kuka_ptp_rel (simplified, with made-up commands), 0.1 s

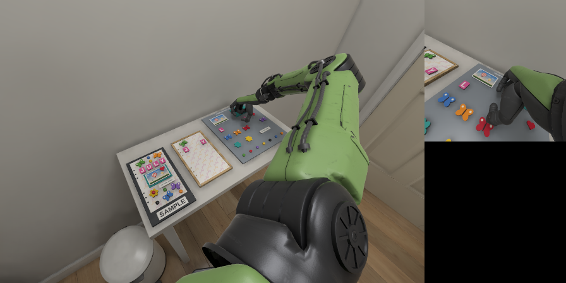R joints -49 97 58 43 114, 397 -619 24, 4 32 -95, 99 -13 0, 18, tips 17 24 107, 17 70 108, 6 43 74, -10 40 66. Torso joints 619. Base. Head -51 48. Camera 99 -62 565, 42 -52 -75, -78 -63 0

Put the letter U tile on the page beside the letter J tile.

PTP_REL {A1 -0.67, A2 -0.18, A3 -1.38, A4 -0.21, A5 0.73}
GRIP(18.2)
